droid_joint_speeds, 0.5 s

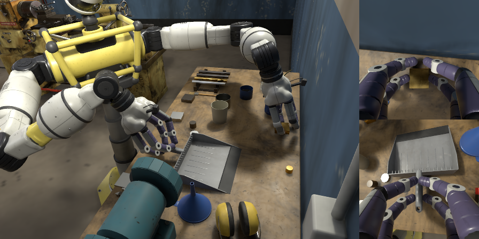R joints 76 21 -60 102 -107 87 -53, 732 38 71, 27 44 -86, 63 -75 -20, 0, tips 29 -15 231, 29 10 230, -29 21 234, -29 -22 234. L joints 94 47 -86 82 -110 94 -13, 887 554 36, 27 26 -93, 70 -71 0, 14, tips 29 22 230, 29 -17 229, -29 -39 234, -29 40 234. Torso joints 533. Camera 1481 -265 758, -73 36 -58, 50 86 -9

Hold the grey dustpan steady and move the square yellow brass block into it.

[0.00, 0.00, 0.00, 0.00, 0.00, 0.00, 0.00, 1.00, 0.000, 0.000, 0.000, 0.000, 0.000, 0.000, 0.000, 0.000, 0.000, 0.000, 0.000, 0.000, 0.00, -0.08, 0.01, -0.01, 0.00, 0.03, 0.06, 0.94, 0.000, 0.000, 0.000, 0.000, 0.000, 0.000, 0.000, 0.000, 0.000, 0.000, 0.000, 0.000, 0.000]
